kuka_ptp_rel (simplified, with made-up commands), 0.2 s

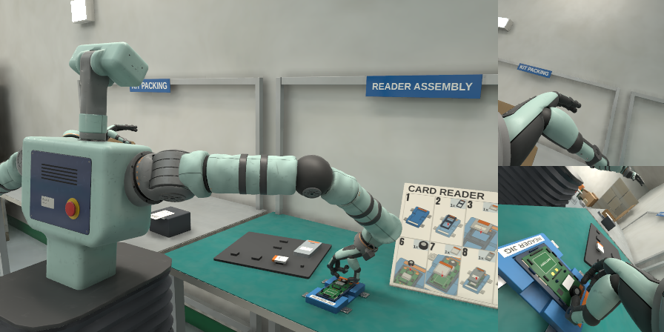R joints 69 84 -104 61 -40 79 35, 425 -514 29, 2 0 -100, 15 99 0, 14, tips 14 21 91, 14 58 91, 5 37 62. L joints -9 67 31 137 51 -29 104, 442 309 375, 61 -76 -23, -76 -49 -44, 81, tips 13 10 103, 18 -89 104, 3 -89 105. Torso joints 237. Base. Camera -609 -870 566, 83 53 -20, 54 -84 -1

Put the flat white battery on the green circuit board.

R: PTP_REL {A1 1.55, A2 1.60, A3 0.00, A4 1.74, A5 -1.24, A6 0.47, A7 1.25}
